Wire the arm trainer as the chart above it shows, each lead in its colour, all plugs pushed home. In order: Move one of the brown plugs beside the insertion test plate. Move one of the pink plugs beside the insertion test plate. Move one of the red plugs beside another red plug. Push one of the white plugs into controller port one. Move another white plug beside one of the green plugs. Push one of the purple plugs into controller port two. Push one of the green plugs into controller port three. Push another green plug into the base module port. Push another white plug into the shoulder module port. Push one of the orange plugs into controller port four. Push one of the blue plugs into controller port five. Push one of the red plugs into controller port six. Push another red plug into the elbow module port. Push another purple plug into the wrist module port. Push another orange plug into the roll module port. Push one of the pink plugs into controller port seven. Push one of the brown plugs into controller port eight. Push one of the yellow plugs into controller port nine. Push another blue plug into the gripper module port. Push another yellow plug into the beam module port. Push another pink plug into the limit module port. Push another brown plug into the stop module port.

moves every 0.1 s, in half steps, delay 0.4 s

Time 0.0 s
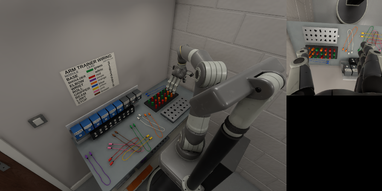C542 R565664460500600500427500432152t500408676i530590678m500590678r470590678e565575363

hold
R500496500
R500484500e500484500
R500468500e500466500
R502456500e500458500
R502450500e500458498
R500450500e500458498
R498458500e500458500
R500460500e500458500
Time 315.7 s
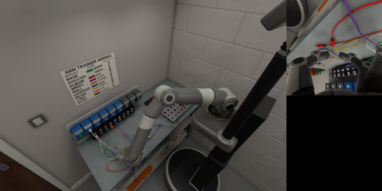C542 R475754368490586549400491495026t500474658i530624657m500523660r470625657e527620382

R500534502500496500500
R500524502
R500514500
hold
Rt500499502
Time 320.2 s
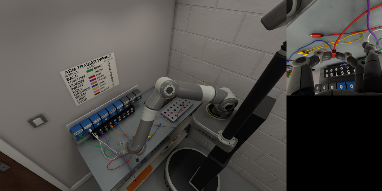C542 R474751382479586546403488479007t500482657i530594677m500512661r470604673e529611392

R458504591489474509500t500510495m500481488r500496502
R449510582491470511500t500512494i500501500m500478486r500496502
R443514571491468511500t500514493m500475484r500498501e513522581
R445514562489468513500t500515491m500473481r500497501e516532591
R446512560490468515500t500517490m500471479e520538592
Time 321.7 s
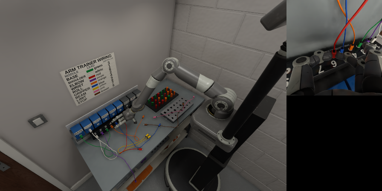C542 R447749438443582504435458437006t500483657i530595677m500512661r470594676e543612448

Ri500518491r500518491
Ri500517490r500517490
Ri500516489r500516489
Ri500515489r500516488
Rr500512491
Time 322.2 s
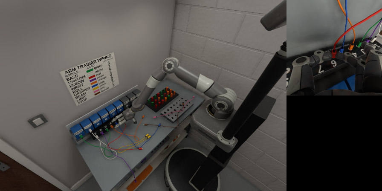C542 R447749438443582504435458437007t500482657i530594676m500512661r470594676e544612448

Ri500507495r500508493
Ri500505496r500505496
hold
hold
R496510504500498502500
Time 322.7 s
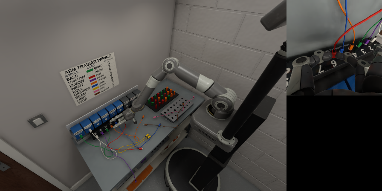C542 R447749438443582504435458437007t500482657i530620660m500512661r470621660e544612448

R491518511
R486524516
R484526516500498502500
R485520514
R488512515500498500500
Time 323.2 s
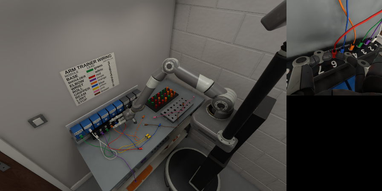C542 R446750439442582504435457437007t500482657i530625656m500512661r470626656e544614449

R489504513
R493502509
R495500507
hold
hold
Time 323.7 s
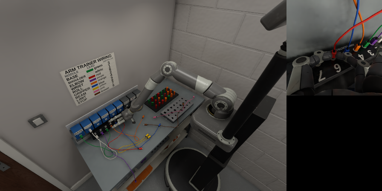C542 R442755443442581503437457436007t500482657i530625656m500512661r470626656e542620450

hold
Rt500503499m500489494r500499501
Ri500498502m500493496r500497503
R496500504t500507497i500495505m500486492r500493506
Rt500512494i500493506m500479487r500493506
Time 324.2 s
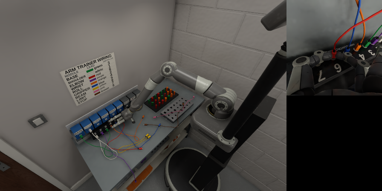C542 R442755443442581503437457436007t500482657i530625656m500512661r470626656e542621450

Rt500516492i500492506m500474483r500493506
Rt500517491i500492506m500472480r500492506
Rt500518490i500492506m500471479r500492506
R494500505t500517490i500492505r500492506
R493500507i500492505r500492505
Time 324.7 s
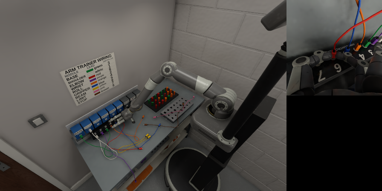C542 R442755443442581503437457436006t500482657i530619662m500512660r470619662e542621450

R491500509i500492505r500493505
R489502511i500492505r500495504
R487502513i500492505r500493504
R484500516i500494503r500495503
R482502516
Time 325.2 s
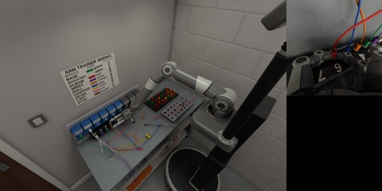C542 R442755444442581503437457436006t500483657i530607670m500512660r470613667e542621450

R482502518
Ri500498501r500497502
R487502511
R493502507
R498502502
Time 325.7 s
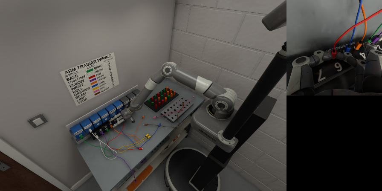C542 R440755445441581502438456436006t500482657i530597675m500512660r470610668e542622451

hold
R498502502
hold
hold
Rt500509496m500484491r500499501
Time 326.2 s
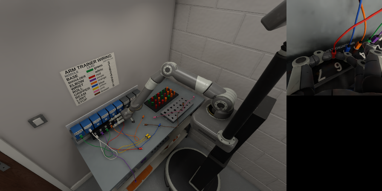C542 R440755445441580502438456436006t500482657i530595676m500512660r470610669e543623452

Rt500500501m500499500r500501500
Rt500498500m500501500
Rt500497500m500502500r500499501
Rt500496499m500503499
Rt500492501i500508496m500510499r500503498
Rt500492501i500517490m500511499r500508494
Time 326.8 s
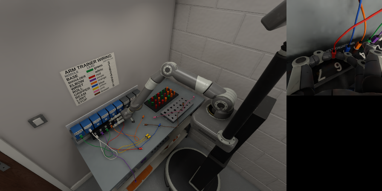C542 R441755445441581502437456436008t500481657i530595676m500513661r470611668e543622451

Rt500497501i500517490m500507500
Ri500516489r500512490
Rt500502500i500513490r500513489
Ri500510492r500511489
Rr500509491
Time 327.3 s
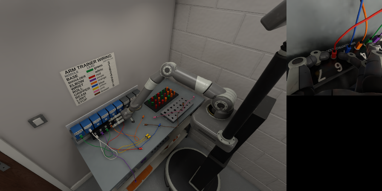C542 R440755445441581503437457436026t500473657i530607670m500523660r470616665e542622451

R504494498i500503497r500505494
R515488492r500504496
R527478487i500501499
R536470484r500502498e522464514
R542458481500504500500r500497503e523450506
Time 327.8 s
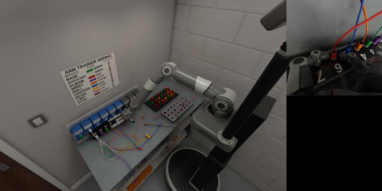C542 R440756444442581503437458435026t500475657i530623658m500524660r470627655e541622449

R544444479500510500500r500496504e521434492
R543438473502518498500e512424466
R536438466504528496500e499422438
R530442460503534494500
R526444459505536493500
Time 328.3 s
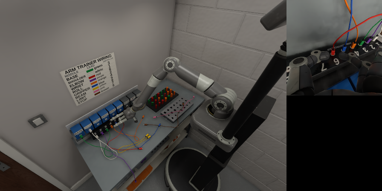C542 R449747440442581505436457437026t500475658i530624657m500524660r470627654e546614452

R524446463505538493500
R524448463503538494500
R524452465503536494500
R522454465505536493500
R520458464503538492500
